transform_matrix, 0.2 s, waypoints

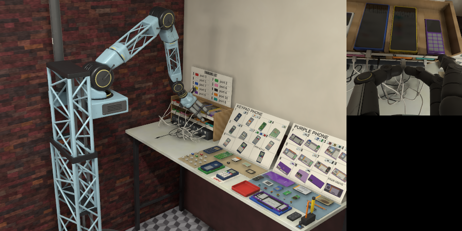R 815 104 174, 60 0 -80, 3 -100 3, 4, tips 0 -17 159, 30 94 176, 0 10 161, -30 95 177. Camera -784 -1840 1063, 55 76 -34, 81 -58 1
matrix: 0.797 0.033 0.603 0.815 0.045 -0.999 -0.004 0.104 0.602 0.030 -0.798 0.174; gripper: 0.004; thumb: 0.000 -0.017 0.159; index: 0.030 0.094 0.176; middle: 0.000 0.010 0.161; ring: -0.030 0.095 0.177

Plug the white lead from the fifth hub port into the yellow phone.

matrix: 0.794 0.046 0.607 0.817 0.060 -0.998 -0.003 0.105 0.605 0.039 -0.795 0.174; gripper: 0.000; thumb: 0.000 -0.010 0.155; middle: 0.000 0.000 0.156; ring: -0.030 0.094 0.177
